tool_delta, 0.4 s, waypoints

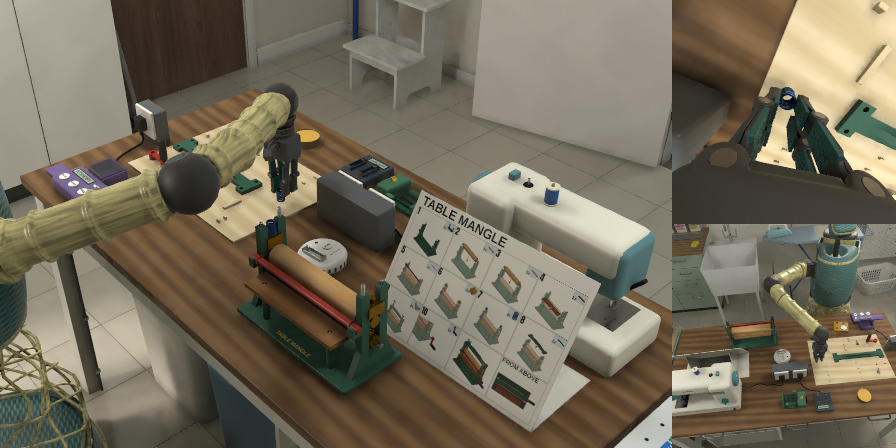R -140 1134 1814, 0 100 0, -77 0 64, 20. Base. Camera 1204, -1 57 82, 100 1 0

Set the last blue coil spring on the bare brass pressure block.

R521464425500500501495
